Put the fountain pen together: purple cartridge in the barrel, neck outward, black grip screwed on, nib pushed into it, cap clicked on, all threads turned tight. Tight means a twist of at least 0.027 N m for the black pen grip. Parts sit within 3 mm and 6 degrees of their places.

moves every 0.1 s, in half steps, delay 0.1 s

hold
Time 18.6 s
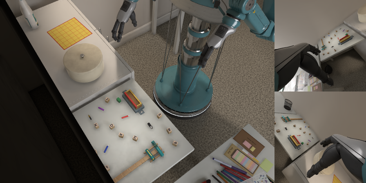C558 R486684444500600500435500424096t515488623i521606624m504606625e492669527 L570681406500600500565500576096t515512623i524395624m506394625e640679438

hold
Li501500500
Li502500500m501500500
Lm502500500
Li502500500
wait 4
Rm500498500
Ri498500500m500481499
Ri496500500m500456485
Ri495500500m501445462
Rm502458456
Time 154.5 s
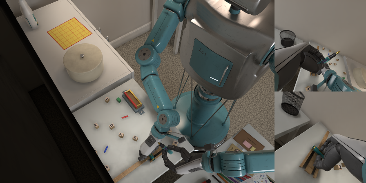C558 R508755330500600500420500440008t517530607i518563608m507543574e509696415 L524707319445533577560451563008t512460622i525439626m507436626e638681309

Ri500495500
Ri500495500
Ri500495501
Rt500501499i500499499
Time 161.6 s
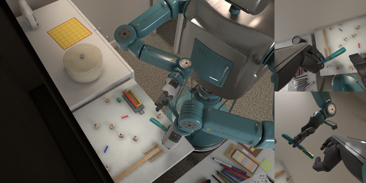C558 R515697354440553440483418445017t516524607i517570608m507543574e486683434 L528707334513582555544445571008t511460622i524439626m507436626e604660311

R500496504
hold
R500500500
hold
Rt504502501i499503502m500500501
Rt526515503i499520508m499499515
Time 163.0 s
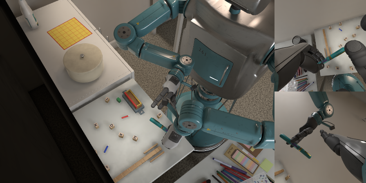C558 R515696355439553440483418445027t558603573i526642599m504648607e485682434 L528707334513582555544445571008t511460622i524439626m507436626e604660311

R494508504504500491500t498500502m500504496 L494512510504498510500
R486518507508502480500t497501501 L487524523511496522500
R477528510514502467500 L477538536516494535500
R471538512519500458500 L471548544521492545500
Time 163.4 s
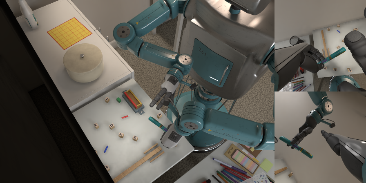C558 R513699356445561443474423442029t555604575i527643597m504653602e484684438 L525710338504580559548447569008t511460622i524439626m507436626e608666310

R468542515520500452500t502499500e477504551 L469554550523490550500
R468542515520502452500t502499500e480500550 L470556553523490550500
R469542513519504454500e484502545 L467556554525488551500
R471544512521506454500e488504540 L467556554525488551500
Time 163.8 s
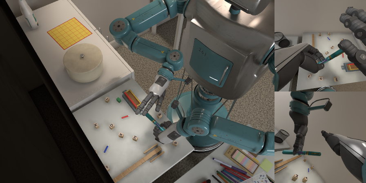C558 R508708359469583454451445433029t556604574i527643597m504653602e480685449 L518721349473566570561455565008t511460622i524439626m507436626e617681310

R471544512521508454500e490504535 L467558556525488549500
R473544513519508458500e494504532 L467558554524490547500
R476544512518508462500e495506528 L469556550524490542500
R482546508515506469500e498510521 L475552540519490534500
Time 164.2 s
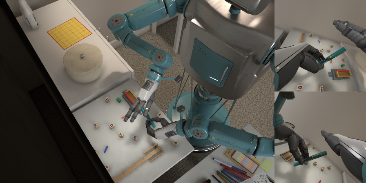C558 R503718362496594467434473430030t556604574i527643597m504653602e478686456 L510732360450539577570466563008t511460622i524439626m507436626e620701317

R491552505508504480500e503518514 L485546526513494522500
R499554502504502491500 L493540512506496513500
R503552499 L497534503502498505500
R505548498 L499530502
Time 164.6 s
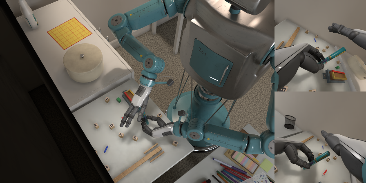C558 R502729363507596473429486431030t556604574i527643597m504653602e479691458 L507740365442525578572471563008t511460622i524439626m507436626e622712325

R505540498 L500524500
R503528497 L500520500
R503516499 L500512500
R502508501 L500508500
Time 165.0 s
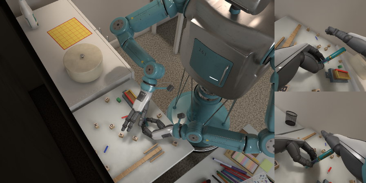C558 R503736363507596473429486431030t556604574i527643597m504653602e481694458 L507744365442525578572471563008t512460622i524439626m507436626e621714326

R502504501
hold
L501506498
R498500499
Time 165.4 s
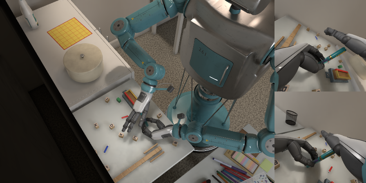C558 R503737363507596473429486431030t556604574i527643597m504653602e481695458 L507744365442525578572471563008t512460622i525439626m507436626e621714326

hold
R498504499
R497510501
R497516501
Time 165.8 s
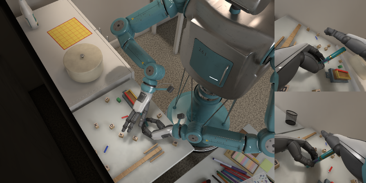C558 R503738363507596473429485431030t556604574i527643597m504653602e481695458 L507745365442525578572471563008t512460622i525439626m507436626e621714326

R497518501
R501518498
R503518497e502502496
R505518498
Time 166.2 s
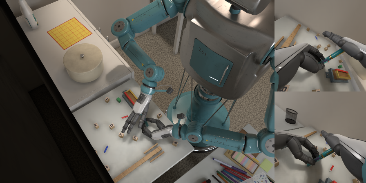C558 R503741363507596472429485431030t556604574i527643597m504653602e482696458 L507744365442525578572471563008t512460622i525439626m507436626e621714326

R507522499
R509528499
R511534500
R513536501
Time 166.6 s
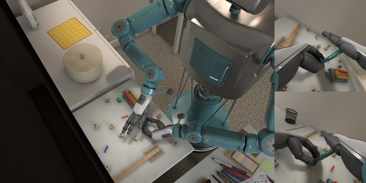C558 R503742362506596472429485431030t556604574i527643597m504653602e482697458 L507744365442525578572471563008t512460622i525439626m507436626e621714326

R511532500
hold
hold
R508530501
R507524503
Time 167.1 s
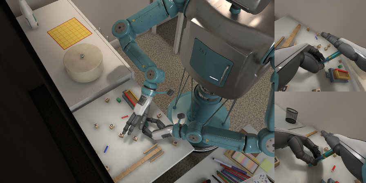C558 R503742362506596472430484431030t556604574i527643597m504653602e482697457 L507744365442525578572471563008t512460622i525439626m507436626e621714326

R505514504
R500502504
R496486505
R491470505
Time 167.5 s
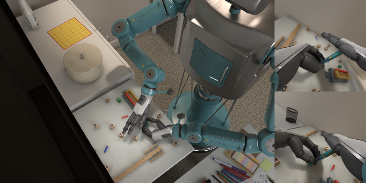C558 R503741363507596473429486431030t556604574i527643597m504653602e482696458 L507745365442525578572471563008t512461622i525439626m507436626e621714326

R485450505e484468507
R482438508 L501504498
R484430507 L501498498
R490428504 L503488499497500501500
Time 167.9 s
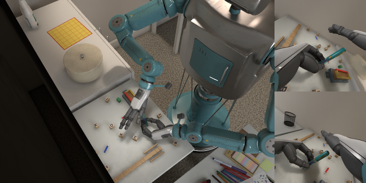C558 R500729364507596473429485431030t556604574i527643597m504653602e478690460 L507744365442525578572471563008t512460622i525439626m507436626e621714326

R498428499 L501472498497500503500
R503432497 L502462496494502504500
R505446498e494466487 L505464487486504498500
R505460498 L512472477476504490500
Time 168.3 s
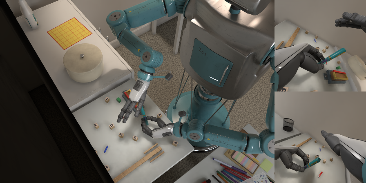C558 R500715364507596472429485431030t556604574i527643597m504653602e477683458 L507738364443529577573475564008t511460622i524439626m507436626e622711323

R503474499 L514482465465506479500
R500484500 L517490457457508474500
R498488499 L519494454454508470500e482424458
R500490500 L521496454454506470500e480430468
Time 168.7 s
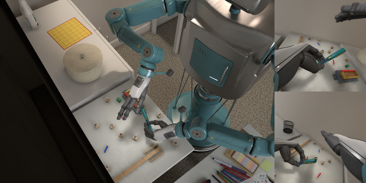C558 R500711364507596473429485431030t556604574i527643597m504653602e476680457 L511736355453558567573482566008t511460622i524439626m507436626e620697315

R500490500 L521496454454506470500e477438476
R500490500 L518496456454506470500e474446483
R500490500 L518496456454504469500
R500488500 L517496457454504470500
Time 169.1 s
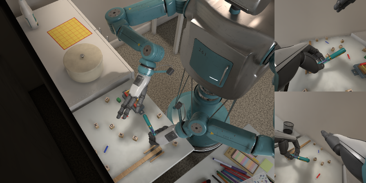C558 R500709364507596473429485431030t556604574i527643597m504653602e476679456 L516737344471585543572490569008t511460622i524439626m507436626e615685311

R500490500 L519500458454504470500
R500490500 L517502457456502471500
R500490500 L517506459459502473500
R500490500 L514512467465502475500e465478505
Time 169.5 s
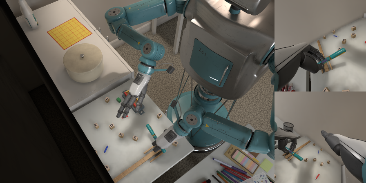C558 R500706364507596473429486431030t556604574i527643597m504653602e476678456 L520738334491599514572497569008t511460622i524439626m507436626e608680311

L509526478474502483500e473492508
R500498500 L504540484485500490500e484508508
L502548494e491520507
L501546498498500499500
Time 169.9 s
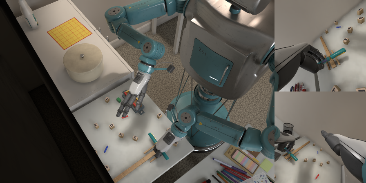C558 R500706364507596473429485431030t556604574i527643597m504653602e476678456 L522745330500600501572500569008t511460622i524439626m507436626e604680313

L499536502
L500524500
L500514500
L500508500
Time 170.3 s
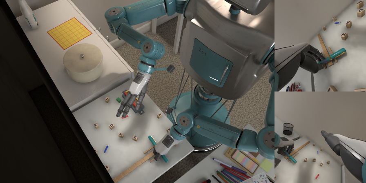C558 R500705364507596473429485431030t556604574i527643597m504653602e476678456 L522751330499600501573500569008t511460622i524439626m507436626e604683314

L500504500
hold
hold
Lt504489496i499506498m499508497
Lt500501500i500501500m500501500
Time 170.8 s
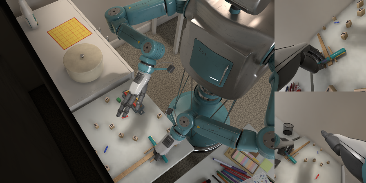C558 R500706364507596473429485431030t556604574i527643597m504653602e476678456 L522751330499600501572500569008t511460622i524439626m507436626e604684314

Li500499500m500499500
Lt499501500i500498500m500498500
Lt500501500i500497500m500498500
Lt500502500i500497500m500497500
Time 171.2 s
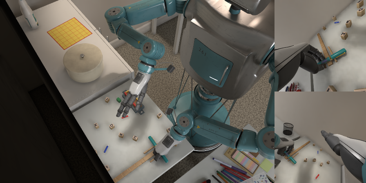C558 R500706364507596473429485431030t556604574i527643597m504653602e476678456 L522751330499600501572500569012t512463622i525437626m507434627e604684314

Lt501512501i500492500m500493499
Lt503517502i499492500
Lt504519502i499493499m500497499
Lt502508501
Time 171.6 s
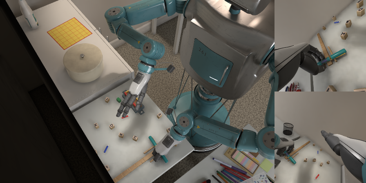C558 R500706364507596473429485431030t556604574i527643597m504653602e476678456 L522751331499600501573500569030t513475624i524431626m507428626e604684314

Lt501501501i499496500
Lt500497500
L499496497
L500492496
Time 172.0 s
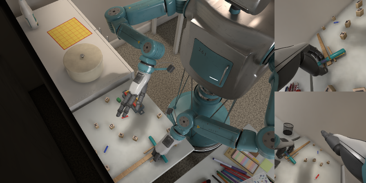C558 R500706364507596473429485431030t556604574i527643597m504653602e476678456 L522751331499600501573500569035t515478624i524428625m507428626e604684314

L500482496
L502470496
L500456500i500501500
L499440502i500502500
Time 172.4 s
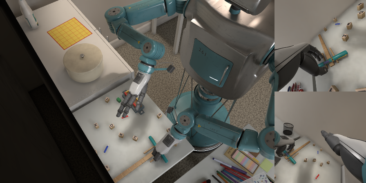C558 R500706364507596473429485431030t556604574i527643597m504653602e476678456 L522745330499600501572500569035t515478624i523427625m507428626e604681313

L500426500e501456492
L500420500e501452492
L500428500e500460494
L500450500
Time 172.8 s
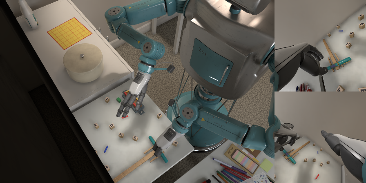C558 R500706364507596473429486431030t556604574i527643597m504653602e476678456 L522730330499600501572500569034t515478624i523429625m507428625e605672311

L500472500
L500488500
hold
hold
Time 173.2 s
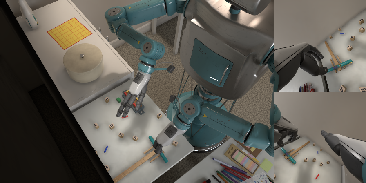C558 R500706364507596473429485431030t556604574i527643597m504653602e476678456 L522726330499600501573500569034t515478624i523429625m507428625e605671311

hold
hold
hold
hold
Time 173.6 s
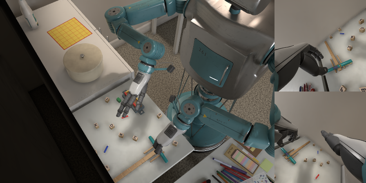C558 R500706364507596473429485431030t556604574i527643597m504653602e476678456 L522726330499600501572500569034t515478624i523429625m507428625e605671311

hold
hold
hold
hold
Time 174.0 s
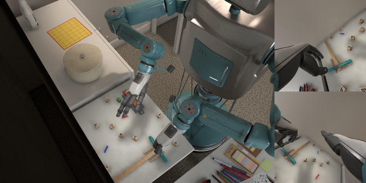C558 R500706364507596473429485431030t556604574i527643597m504653602e476678456 L522726330499600501572500569034t515478624i523429625m507428625e605671311

done
